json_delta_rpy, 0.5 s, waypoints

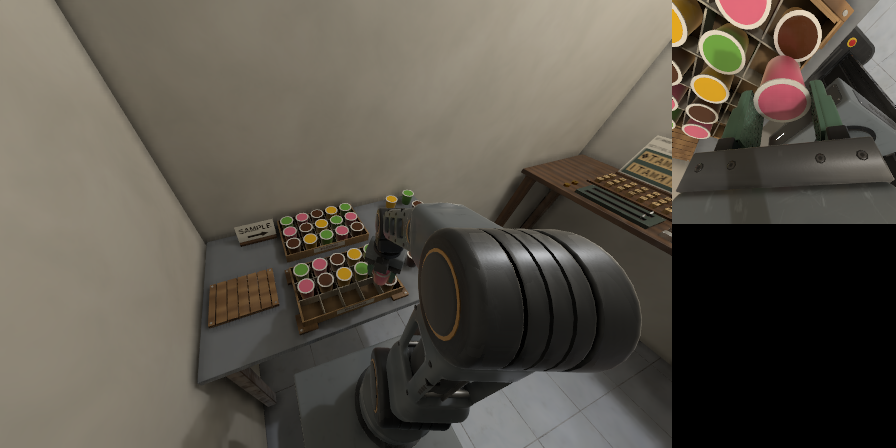R 321 -94 127, 0 -1 -100, -69 -72 0, 50. Camera 18 141 662, 68 -22 -70, -31 -95 0

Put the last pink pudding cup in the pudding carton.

{"arm": {"position": {"x": 2.7, "y": 27.4, "z": -29.1}, "rotation": {"roll": 0.4, "pitch": 0.0, "yaw": 0.0}, "grip": 0.51}}
